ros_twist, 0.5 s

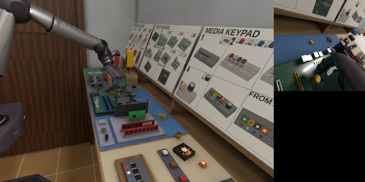R 599 88 51, -1 0 -100, 57 -82 -1, 21, tips 15 28 124, 24 66 126, 6 64 125, -10 40 66, -21 40 58. Base. Camera 404 -673 372, 34 86 -38, 94 -34 6

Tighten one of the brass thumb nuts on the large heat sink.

twist: {linear: {x: -0.001, y: -0.003, z: 0.000}, angular: {x: 0.00, y: 0.02, z: 1.63}}
gripper: {position: 0.023}
thumb: {thumb_x: 0.000, thumb_y: 0.000, thumb_z: 0.000}
index: {index_x: 0.000, index_y: 0.000, index_z: 0.000}
middle: {middle_x: 0.000, middle_y: -0.001, middle_z: -0.001}
ring: {ring_x: 0.000, ring_y: 0.000, ring_z: 0.000}
little: {little_x: 0.001, little_y: -0.002, little_z: 0.004}
cmd_vel: {linear: {x: 0.000, y: 0.000}, angular: {z: 0.000}}
